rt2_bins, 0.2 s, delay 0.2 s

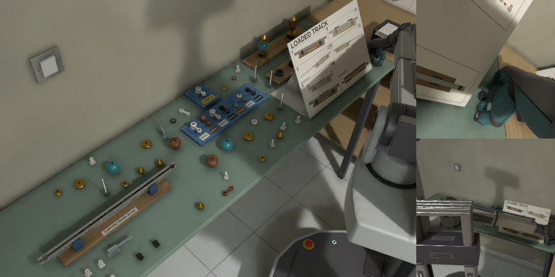R 168 -794 6, -1 1 -100, 74 -68 -1, 14, tips 17 25 104, 17 71 105, 6 36 87, -8 32 78, -18 32 70. Base. Camera 213 867 1203, 26 -61 -74, -92 -39 0

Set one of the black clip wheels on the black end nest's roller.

0 129 128 128 128 128 128 216 128 128 128 128 128 128 128 128 128 128 128 128 128 128 128 128 128 128
